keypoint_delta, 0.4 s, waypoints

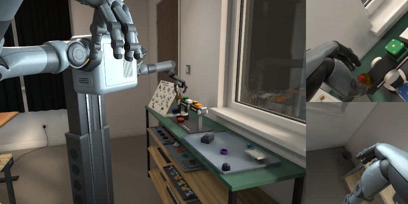R -80 -6 424, 0 100 0, 76 0 -65, 96, tips 17 -13 122, 29 106 123, 6 107 125, -18 107 121. L 212 289 1711, -1 100 1, -100 0 -6, 42, tips 17 -18 123, 26 -76 124, 6 -76 124, -13 -40 67. Base. Camera 515, 0 21 98, 100 2 0

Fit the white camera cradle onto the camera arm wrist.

R499500500t500500500i500500500 L557485354473499493528499504t500514500i501486500m500486500r500500500 B500500500
